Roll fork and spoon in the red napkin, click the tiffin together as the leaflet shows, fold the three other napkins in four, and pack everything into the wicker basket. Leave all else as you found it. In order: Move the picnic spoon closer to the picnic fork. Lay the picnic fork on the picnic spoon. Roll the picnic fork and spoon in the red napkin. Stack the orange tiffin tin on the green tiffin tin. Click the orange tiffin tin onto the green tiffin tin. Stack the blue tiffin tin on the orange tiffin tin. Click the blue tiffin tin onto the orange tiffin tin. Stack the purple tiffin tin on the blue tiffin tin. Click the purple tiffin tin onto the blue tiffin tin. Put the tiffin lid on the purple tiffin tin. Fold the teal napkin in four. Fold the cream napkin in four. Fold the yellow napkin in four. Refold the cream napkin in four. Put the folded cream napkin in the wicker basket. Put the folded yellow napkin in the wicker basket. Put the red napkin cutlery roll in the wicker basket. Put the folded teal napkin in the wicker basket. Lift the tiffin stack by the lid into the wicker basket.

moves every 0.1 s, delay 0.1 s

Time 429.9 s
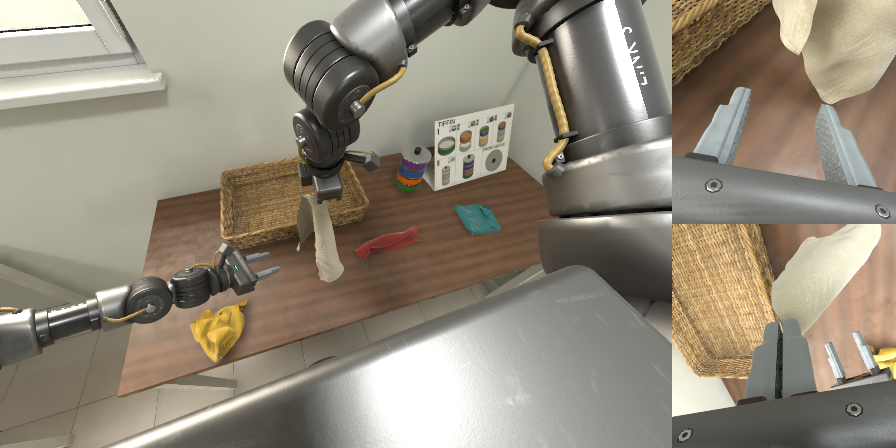C554 R491600342491595530524531408002e547501336 L453658330567549556564500423050e362592259

L510499502502487499500
L510499502502487499500
L510499503503487499500
L509499503503487499500
L509500502502487499500
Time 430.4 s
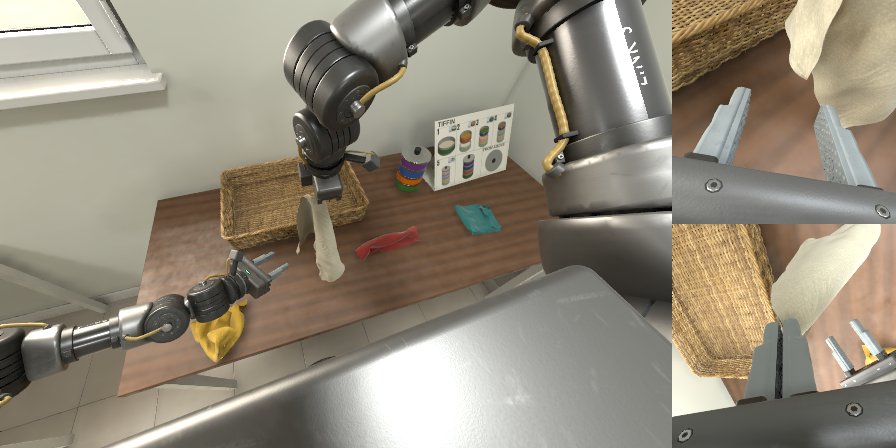C554 R491600342491595530524531408002e547501336 L458658331553546571580501440050e367603256

L509499501502487499500e518523497
L509499501502487499500e521524497
L509500501502487499500e525527495
L509500502503487498500e528528494
L509500501503487499500
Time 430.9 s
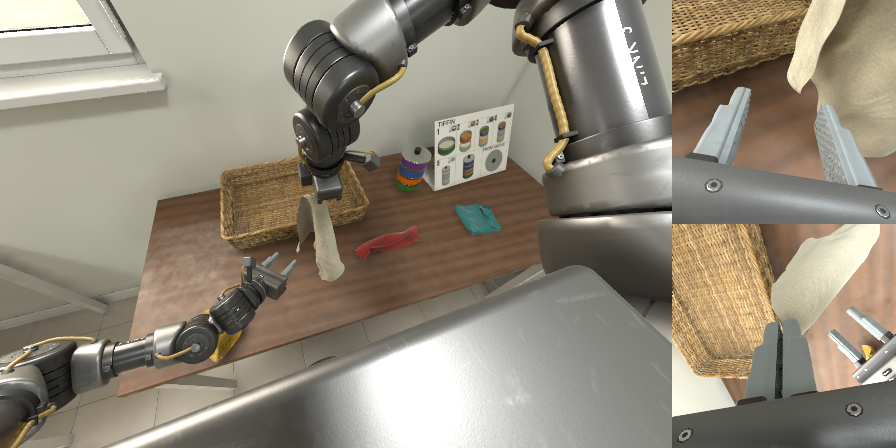C554 R491600342491595530524531408002e547501336 L463658332533542585593501463050e381619253

L509499501502487499500
L509499501502488499500
L507499501502490499500
L504500500502492500500
L502500500501495500500
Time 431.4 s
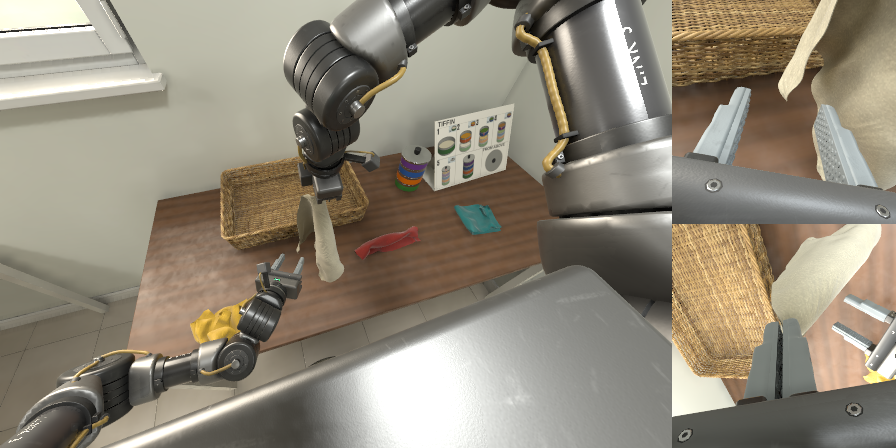C554 R491600342491595530524531408002e547501336 L467657333517538591598500482050e395629251

hold
hold
hold
L501502505
L502504510
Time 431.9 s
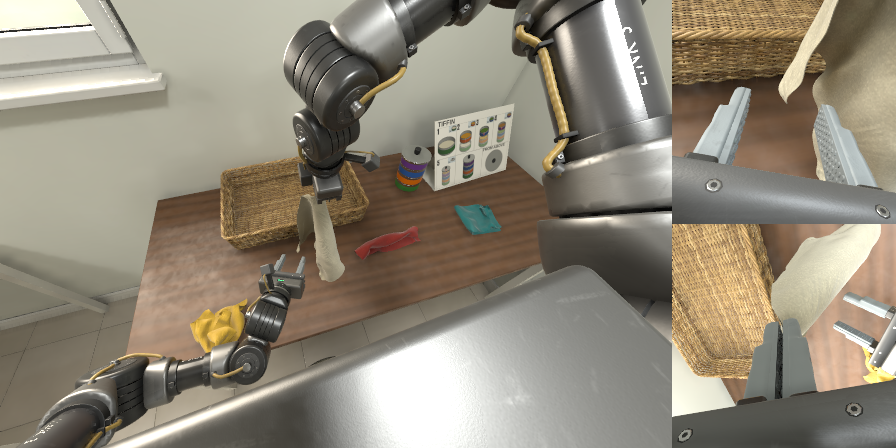C554 R491600342491595530524531408002e547501336 L468657333513538592599500486050e399631250

L502506514
L503508517
L503508519e503495514
L503508518
L502506514
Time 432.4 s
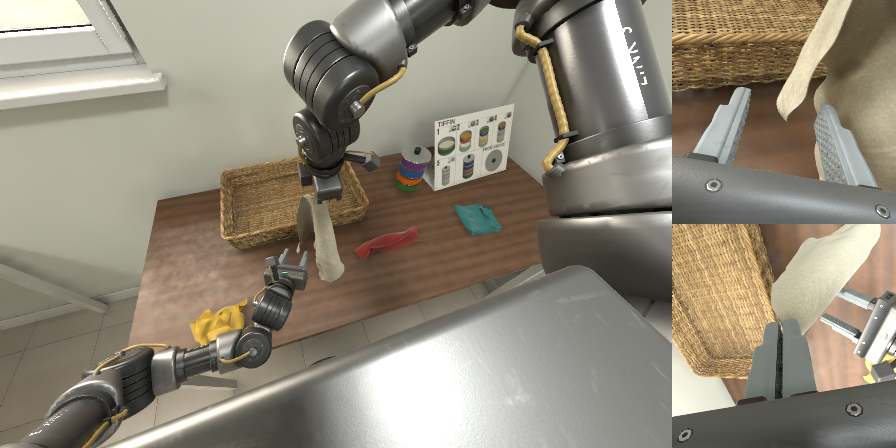C554 R491600342491595530524531408002e547501336 L469661341513537592599500486050e401630255

L502505510
hold
hold
hold
L500500500
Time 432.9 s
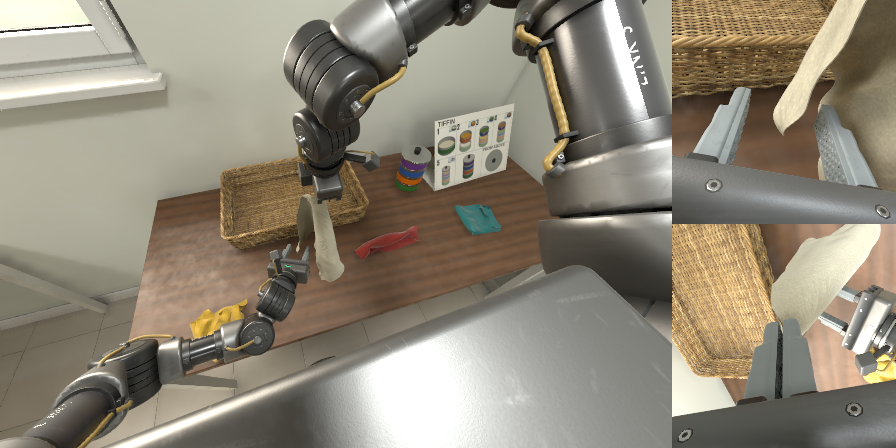C554 R491599342491595530524531408002e547501336 L470663345513538592599500486050e402629257

L500500500500500500460
L500500500500500500460
L500500500500500500460
L500500500500500500467
hold
hold
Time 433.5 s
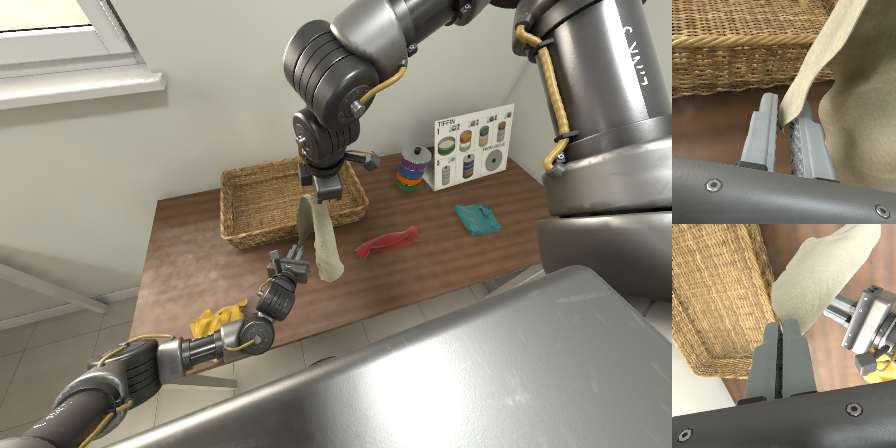C554 R491599342491595530524531408002e547501336 L470663345513538592599500486008e402629257

hold
hold
hold
hold
hold
